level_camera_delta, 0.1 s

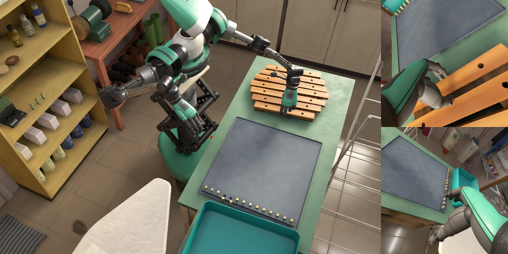R -71 1178 988, 0 100 0, 80 0 -60, 96, tips 15 -12 123, 21 106 124, 4 106 125, -12 107 122, -28 104 102. L 419 1406 1261, 8 97 22, 30 -23 93, 46, tips 15 -17 124, 24 -78 126, 6 -78 126, -10 -40 65, -21 -39 59. Base. Camera 1449, -5 77 63, 100 6 0

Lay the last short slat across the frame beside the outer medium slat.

R500500500t500500500i500500500m500500500r500500500l500500500 L501499503500500500499t500500500i500500500m500502499r500501499l500500500 B500500500
